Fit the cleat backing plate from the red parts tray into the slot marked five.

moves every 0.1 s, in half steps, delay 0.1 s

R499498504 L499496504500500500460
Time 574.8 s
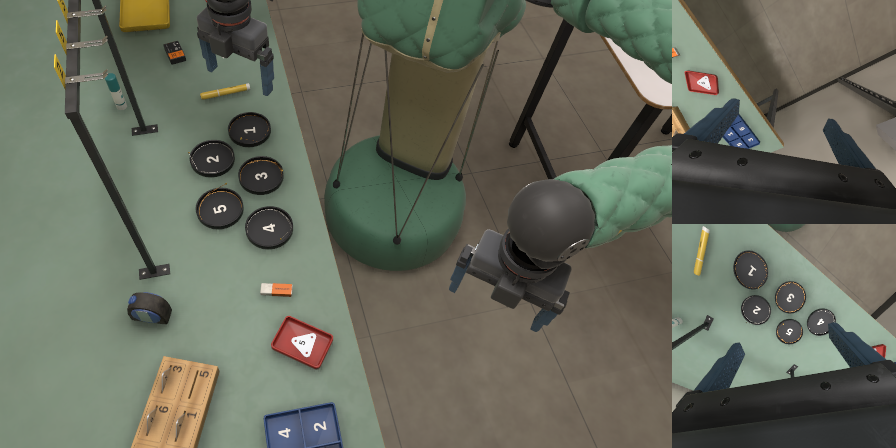C557 R464683443500600500588500452110e383648538 L563681331500600500588500452110e672643392

L487506507500498500460
L469522508500498500460
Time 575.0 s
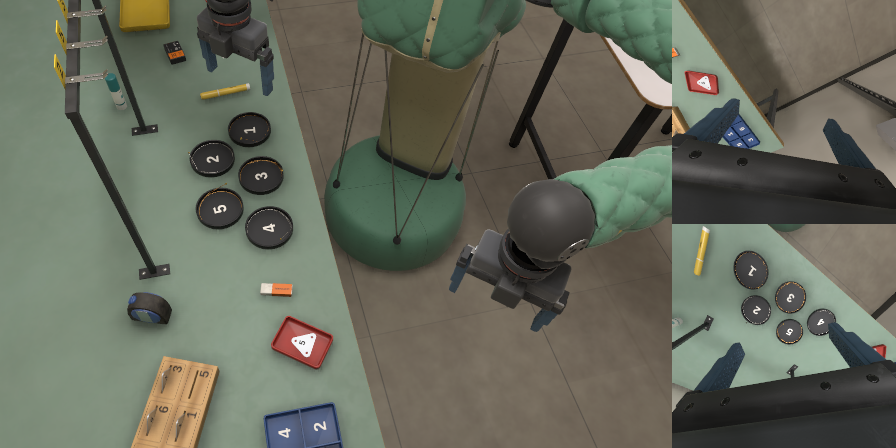C557 R464683443500600500588500452110e383648538 L562681331500600500588500452110e672643392

L448542513500496500460
L431554514500494500469
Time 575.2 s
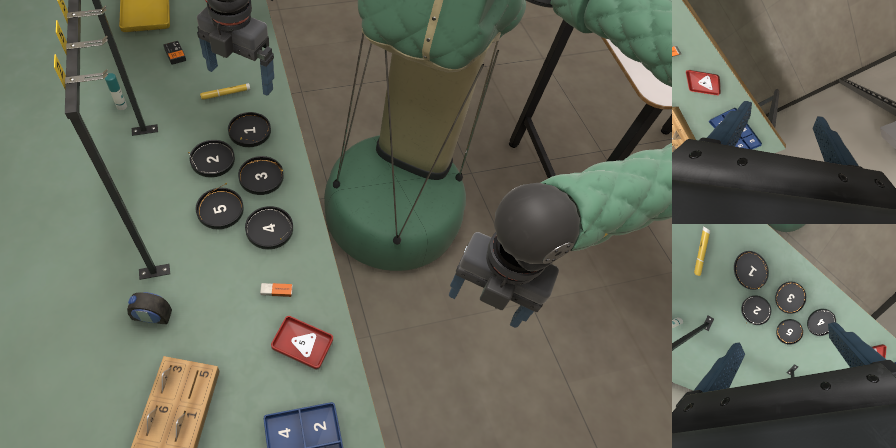C557 R464683443500600500587500452110e383648538 L558684331500600501588500453070e670644391

L422562516500492500500e429518472
L422562518498492500500e429518474
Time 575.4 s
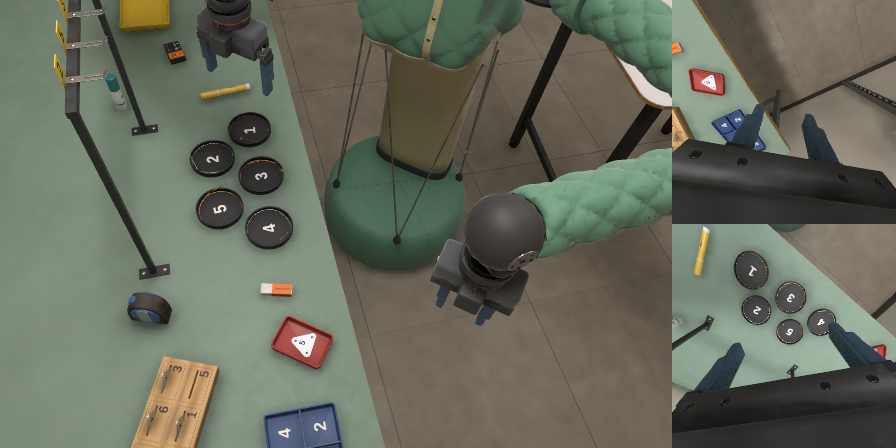C557 R464683443500600500587500452110e383648538 L553689332500600501589500454050e665646389

L424562520498494500500e430520476
L422564518498494500500
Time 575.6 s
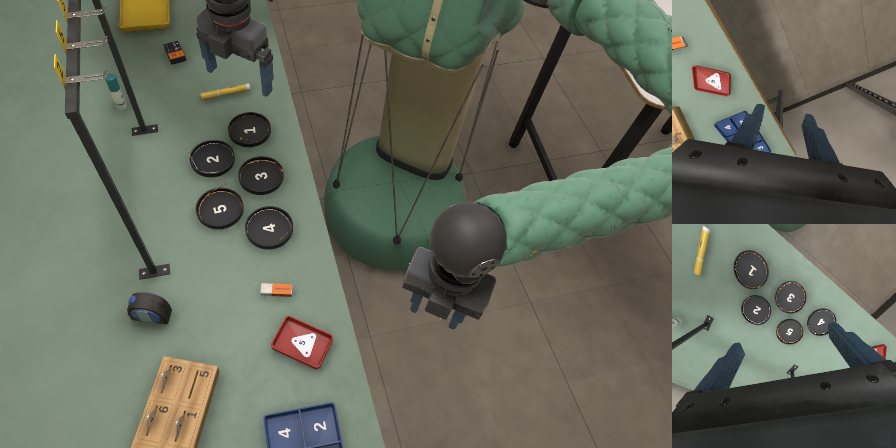C557 R463683443500600501588500452110e383648538 L544696334500600500590500457050e660647387

L422562516500492500500
L422564516500492500500
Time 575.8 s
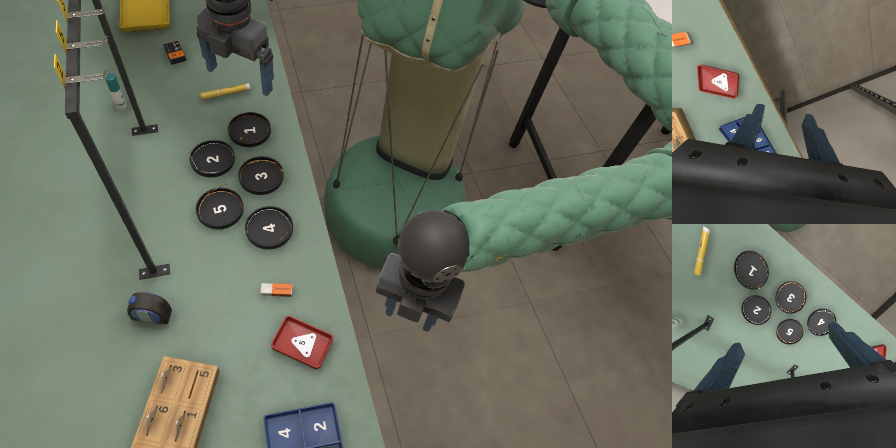C557 R464683443500600500588500452110e383648538 L534705336501600500592500460050e653649385

L422564518498494502500
L426562517498494502500e421532484
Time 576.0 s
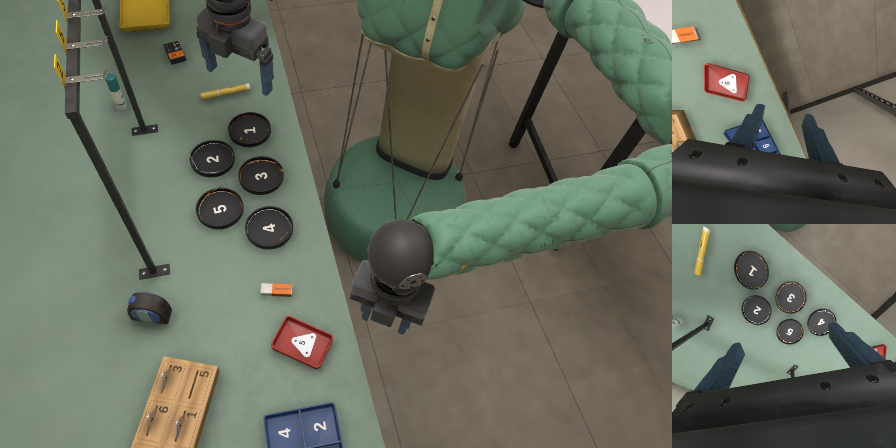C557 R463683443500600500588500452110e383648538 L525712337501600500593499462050e646652383

R502496502 L424564518500492500500e416528487
L424562516500492500500e410534488
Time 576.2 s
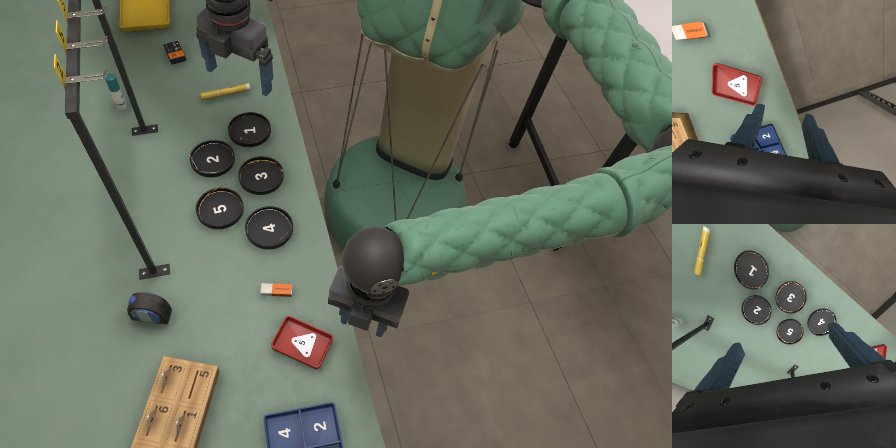C557 R463683443500600500587500452110e383648538 L517719339500600500594500465050e639655381

L426564515498494500500e412536492
L424562516498494502500
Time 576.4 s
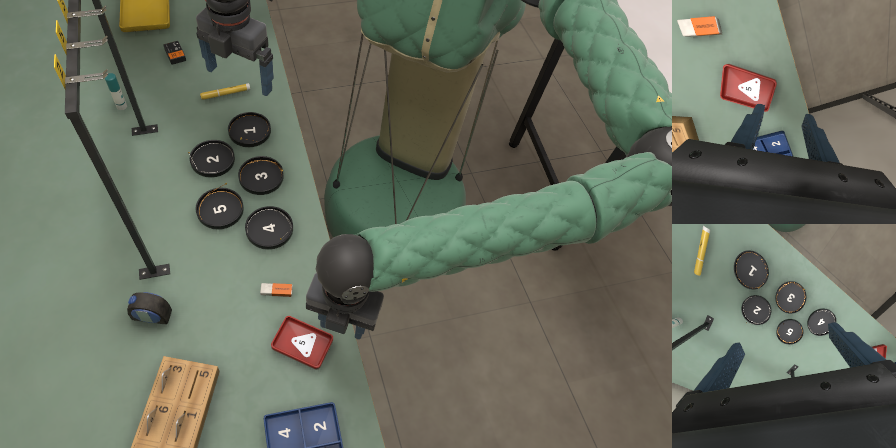C557 R463683443500600500588500452110e383648538 L509727340501600500595499468050e631658380

L434554516498494502500
L446546513500494500500
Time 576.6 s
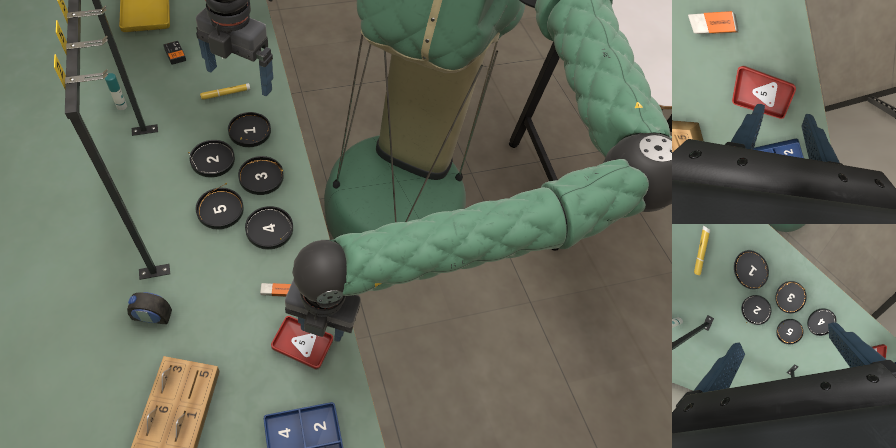C557 R463683443500600500588500452110e383648538 L501734342500600500595500470050e623661379

L465526509
L487510505
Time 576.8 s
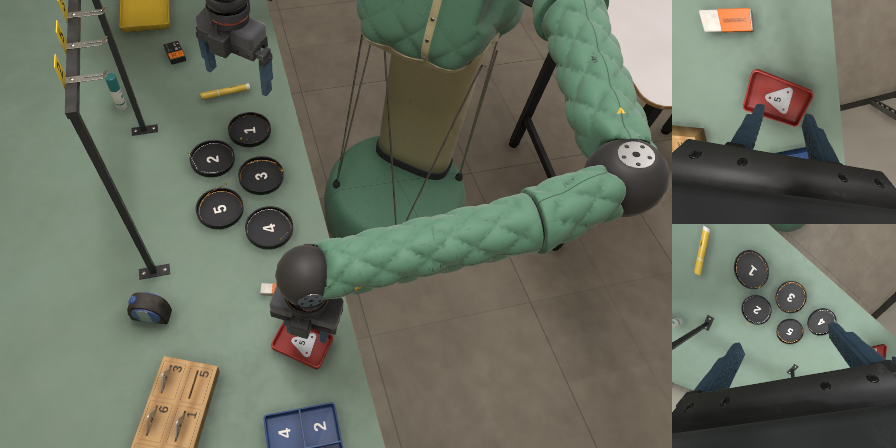C557 R463683443500600500588500452110e383648538 L496737343501600500596500471050e617664379

hold
hold
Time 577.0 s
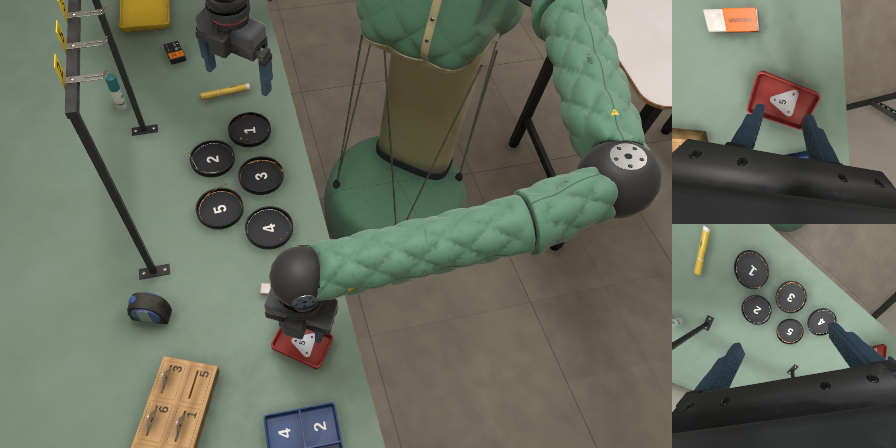C557 R463683443500600500588500452110e383648538 L494739343501600500596499472050e615665379

hold
hold
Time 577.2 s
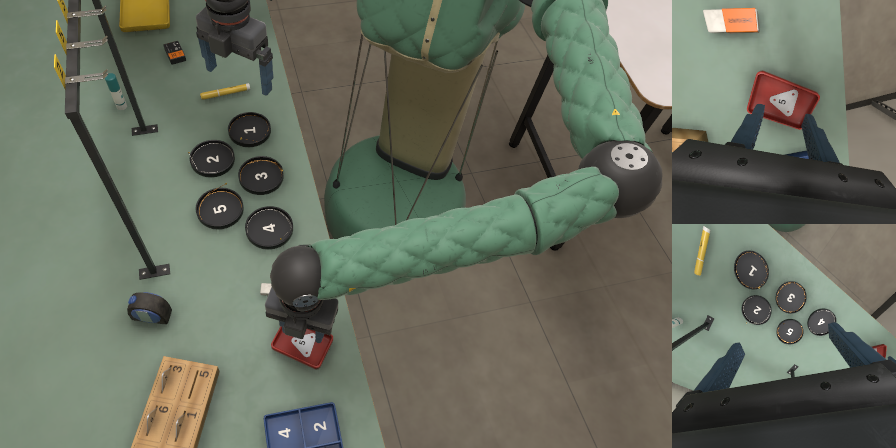C557 R463683443500600500587500452110e383648538 L494739343500600500596500472050e615665379

hold
R502498502 L504496501
hold
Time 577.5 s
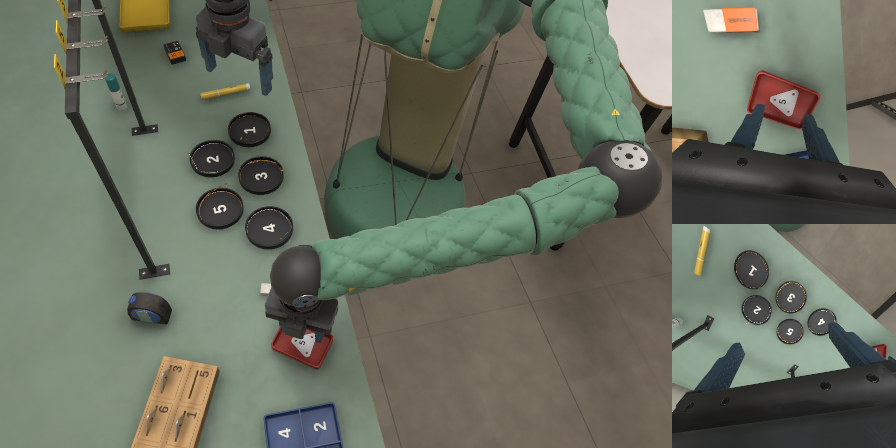C557 R463683443500600500587500452110e383648538 L494739343500600500596500472050e615665379

L504494501
hold
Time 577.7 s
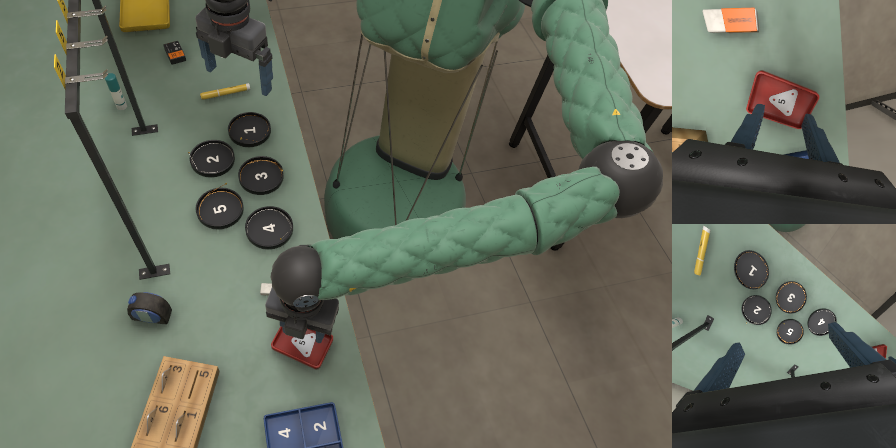C557 R463683443500600500588500452110e383648538 L495739343500600500596500472050e615665379

hold
L500516502
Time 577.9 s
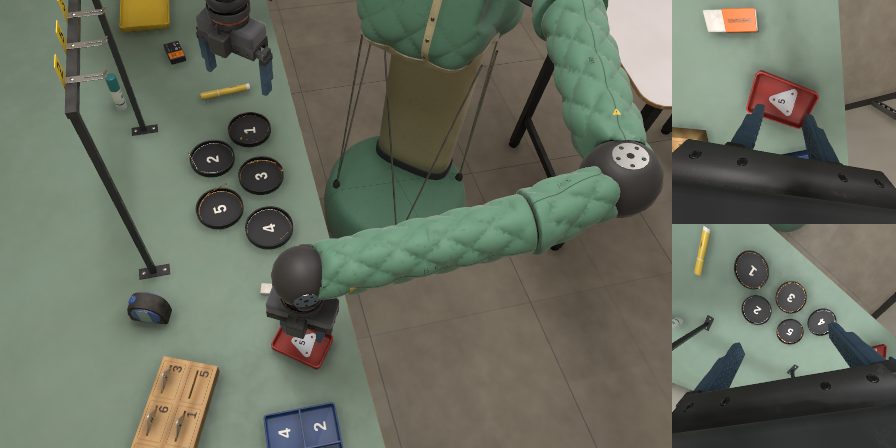C557 R463683443500600500588500452110e383648538 L495738343500600500596500472050e615664379

L498536502
L498552502e474530501
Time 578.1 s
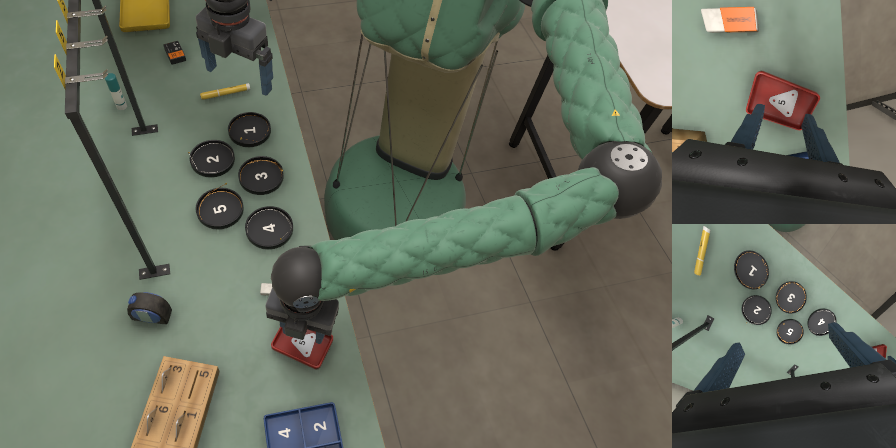C557 R463683443500600500588500452110e383648538 L495740343500600500596500472050e615665379

L498550500
L500538500
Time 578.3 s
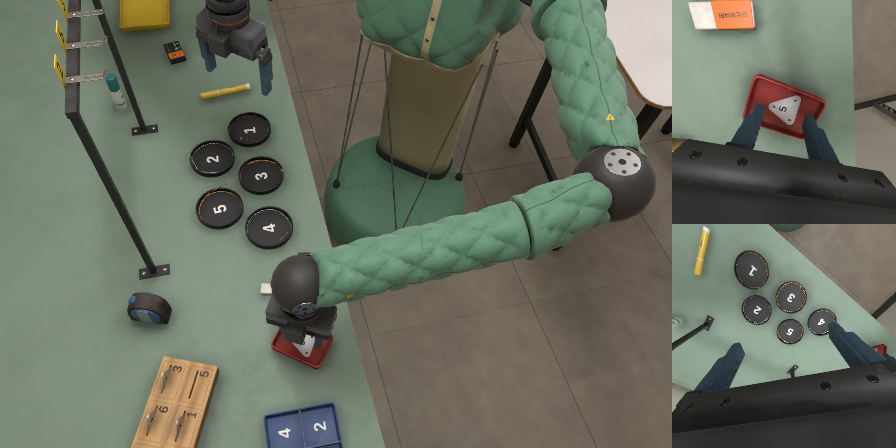C557 R463683443500600500588500452110e383648538 L494747343501600500596499472050e614668379

L502520502
L502506502
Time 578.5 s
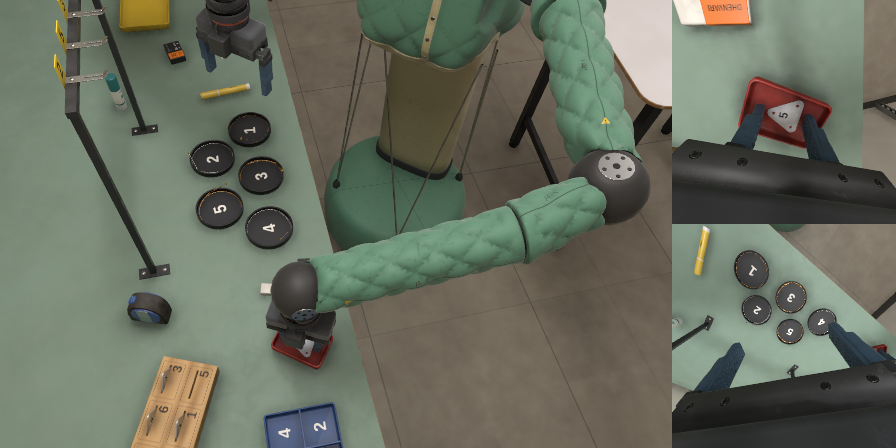C557 R463683443500600500588500452110e383648538 L494751343501600500596499472050e613670379

hold
hold
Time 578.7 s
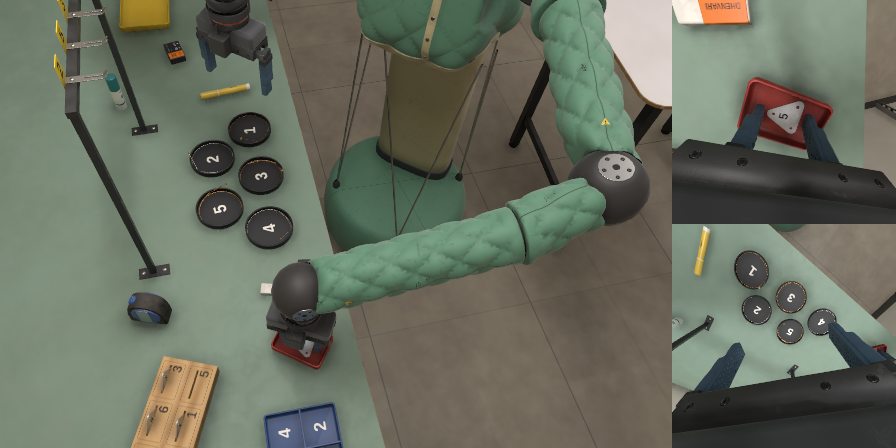C557 R463683443500600500588500452110e383647538 L494751343500600500596500472050e613670379

hold
L502498502
L502498502500502500496
hold
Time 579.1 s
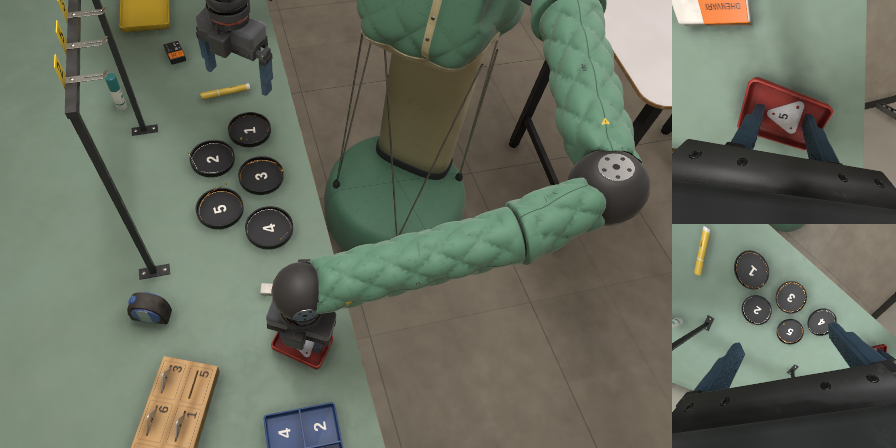C557 R463683443500600500587500452110e383648538 L494751343500600500596500472050e613670379

hold
L502498502500500500496
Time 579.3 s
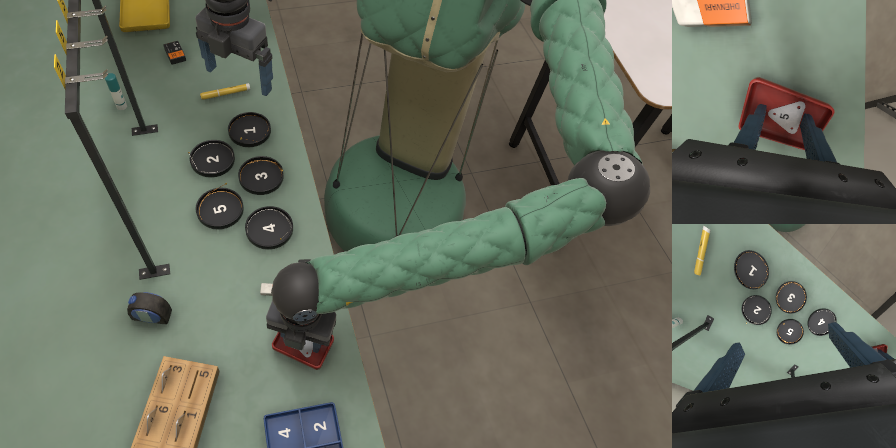C557 R463683443500600500587500452110e383648538 L494751343500600500596500471046e613670379

hold
L502498502500500500496
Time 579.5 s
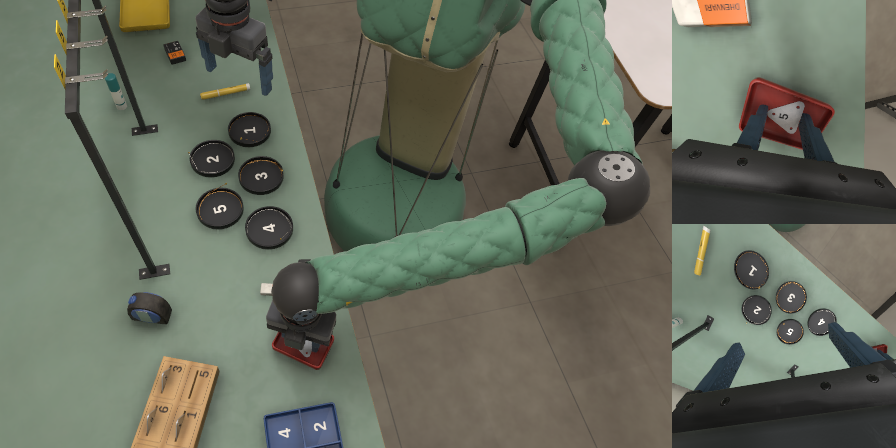C557 R463683443500600500588500452110e383647538 L494751343500600500596500471042e613670379

hold
hold
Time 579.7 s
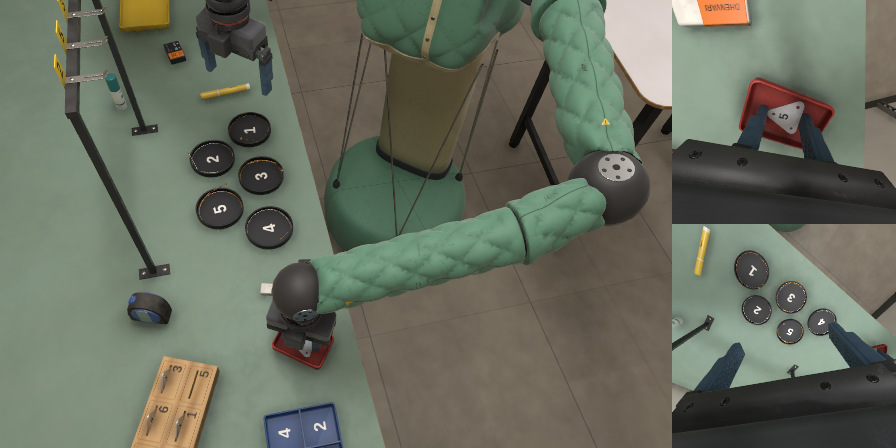C557 R463683443500600500588500452110e383647538 L494751343500600500596500471041e613670379

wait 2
R505496497496500503460 L502482502
R507494492491498504460 L501464504500498502500
R510492488485496505460 L499442513506496507500
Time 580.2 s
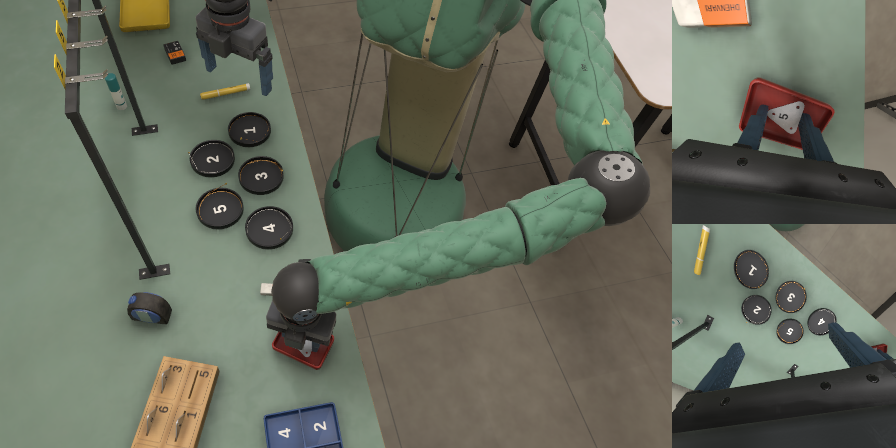C557 R463683443499600499587500452110e383647538 L494750343500600500596500471041e614670379

R511490483481496508460 L495432524511492514500e510492500
R512490479480496510460 L490434533517488521500e520500500
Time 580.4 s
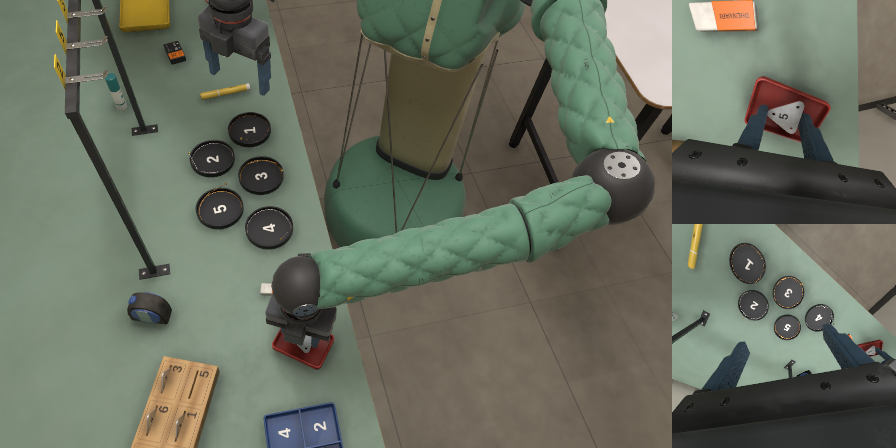C557 R464682442498600494588499453085e383647538 L493745344498600502596502472041e615669379

R514490477480496510460 L487446537521488524500e525514501
R514492477478496511460 L488454539524488526500e525526501
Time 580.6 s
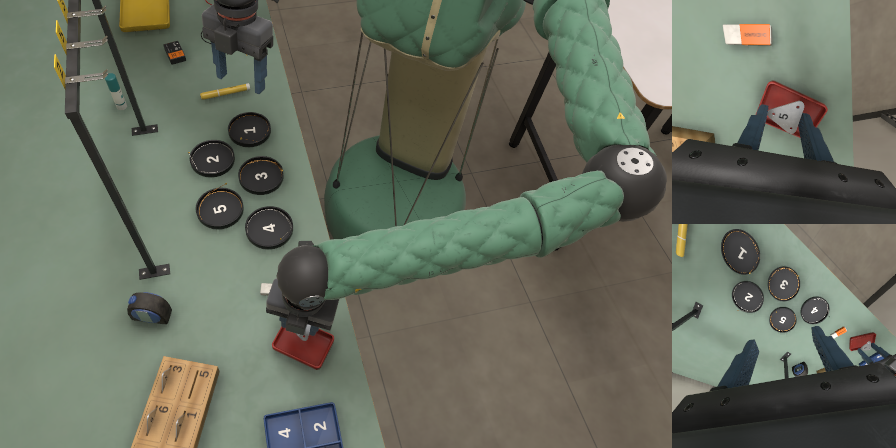C557 R464682440495599489589499454070e383646537 L493739346493600505597508475041e619667379

R511486475477496509470 L486450540524486528500
R512488479477494509500 L486452540522486528500
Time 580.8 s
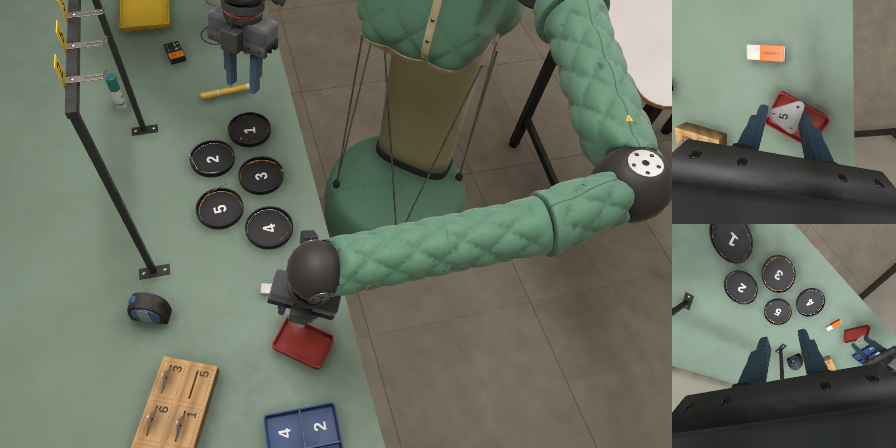C557 R466681437491597479590499455029e384647537 L491733352481597514596521482041e623669379

R512490479478494511500 L486454542522486526500
R512488479478496511500 L486450542524486526500
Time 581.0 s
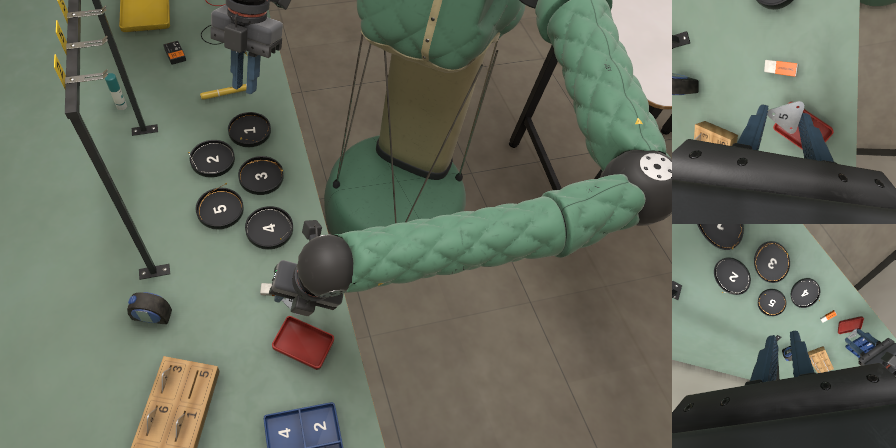C557 R467680435489596473590498457018e384646536 L489729355473594519595530488041e627671379

R512488479478496511500 L486450540524488528500
R512488479478496511500 L486452540522488528500
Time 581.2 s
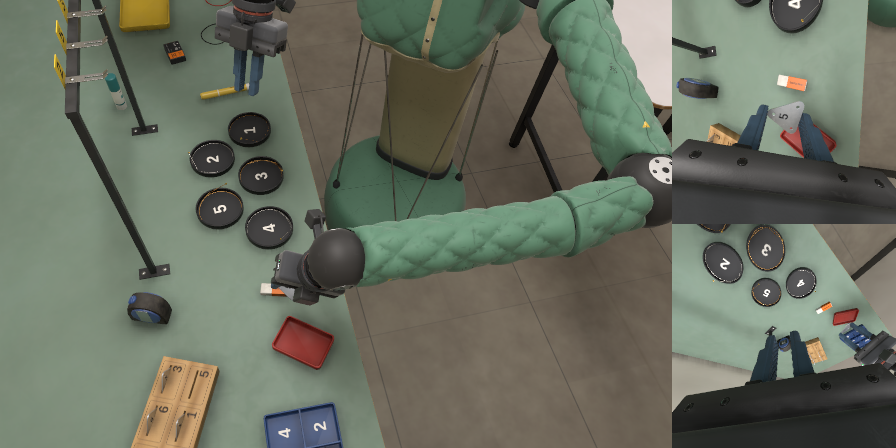C557 R468679432485592463591498459018e384646535 L487723360461588526591541497041e631673380

R512488479477496509500 L487450537522486526500e519528504
R512488479477494509500 L487448537522486526500e517528505
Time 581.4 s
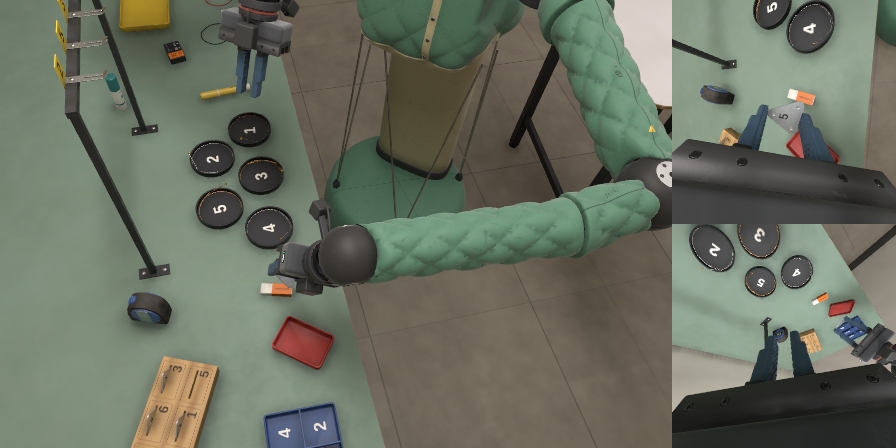C557 R469678430483589457592499460018e384646534 L486720363453583530588548503041e635676380

R510488480476494511500 L486446540522486528500e520534506
R510488480478496511500 L486450540524488526500e518536507
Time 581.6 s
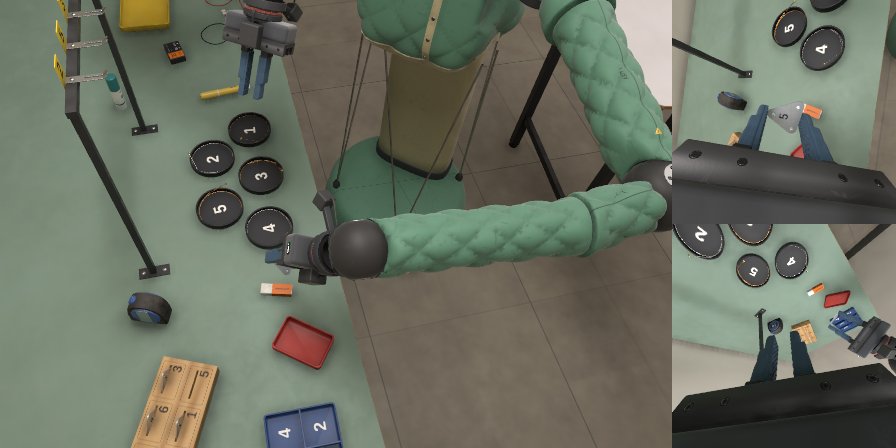C557 R470677427480583448593498462018e384646534 L484713368442574535581557514041e638678381

R512488479478496511500 L486448540524488528500
R512488479477496509500 L487448535522486526500
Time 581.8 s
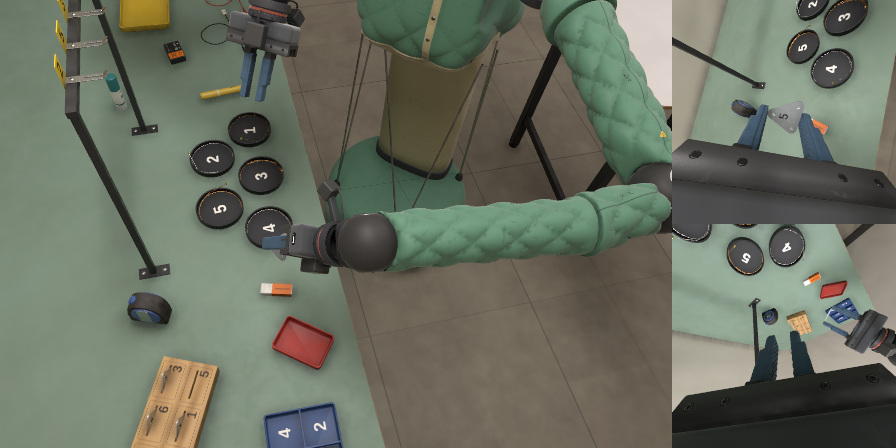C557 R471676424478578441593499464018e385647533 L482708372434565537574563522041e642681382

R512488481477494509500 L489448535522486526500
R512486481478494511500e502506489 L487446537522488526500
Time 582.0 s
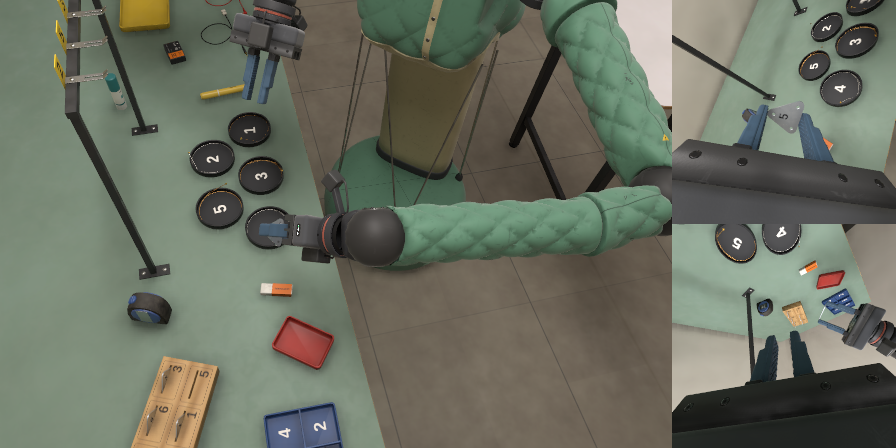C557 R472675422476572435594500466018e385647532 L481702375426555539567568532041e644684383

R512486481478496511500 L487446537522488528500
R512484481478496511500 L489446537522486528500
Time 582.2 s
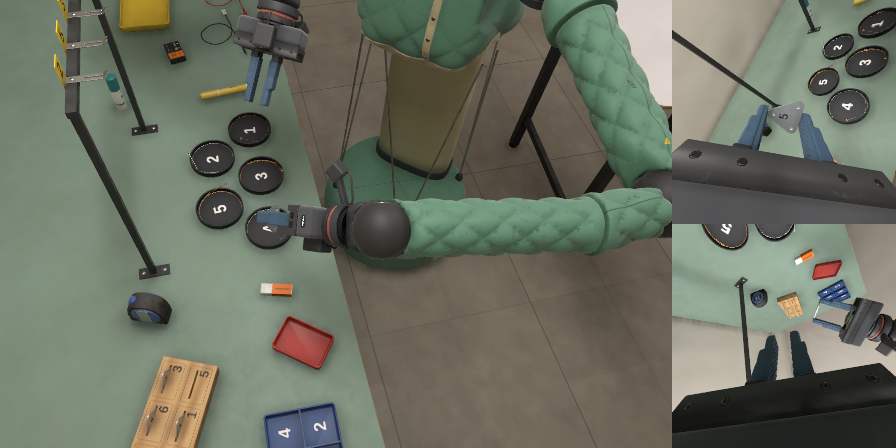C557 R473674420476567430594500467018e385647531 L480699378421547539561570538041e647687384

R512486481477496509500 L489448535522486528500
R512486481475496509500 L489446535522486526500e500540508
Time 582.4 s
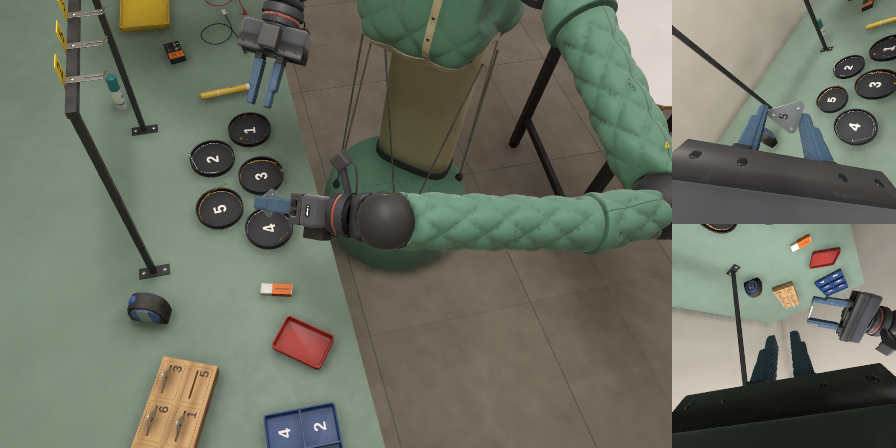C557 R475673417474559423595502469018e385648530 L478692383414533538549572549041e649691385

R510488480476494511500 L489446535522486526500e498540509
R509488476478494511500 L489446535522488526500e496544509
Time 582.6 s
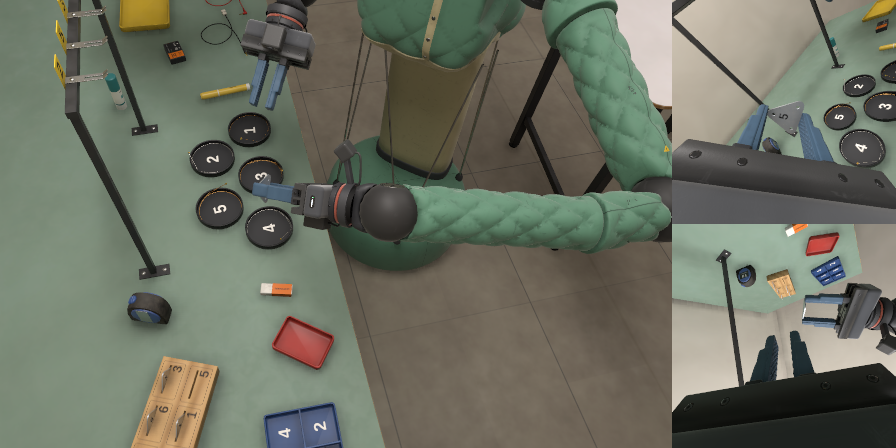C557 R476671415473551418595502470018e386649528 L477686386409522535539572557041e650694386

R508490472478496511500 L489448535522488526500
R504496460481496508500 L492456530519490523500
